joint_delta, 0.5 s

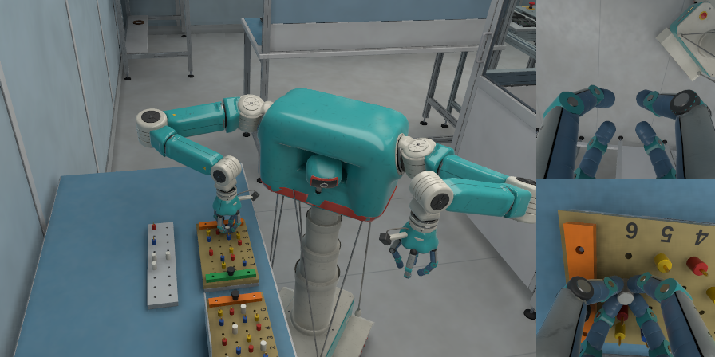R joints 73 63 -76 136 82 -82 90, 311 -207 51, -1 0 -100, 100 -2 -1, 11, tips 0 -12 123, 12 0 124, 0 12 123, -13 0 123. L joints 78 81 -50 108 -75 105 -42, 418 353 243, 1 0 -100, 0 -100 0, 32, tips 0 22 123, 22 0 123, 0 -23 124, -23 0 123. Torso joints 404. Base. Camera 1323 415 1045, -74 -36 -56, -46 89 4

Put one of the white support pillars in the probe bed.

R523520524488547489472511t500495500i506500500m500505500r495500500 L500499500500500500500501t500500500i500500500m500500500r500500500 B500500500
